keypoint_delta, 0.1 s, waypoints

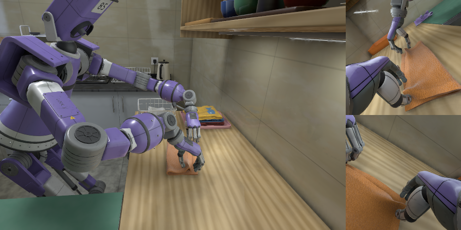R 84 490 664, 0 100 5, 100 0 0, 31, tips 15 24 124, 21 70 125, 4 71 125, -12 70 122. L 102 492 867, 0 99 -15, -17 15 97, 32, tips 15 -23 124, 21 -70 126, 4 -70 125, -13 -70 121. Base. Camera 528, 1 38 92, 100 -4 0

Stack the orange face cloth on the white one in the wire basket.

R500481500504500500495500500t500500500i500500500m500500500r500500500 L499483500501500504503499495t500501500i500499499m500499500r500500500 B500500500
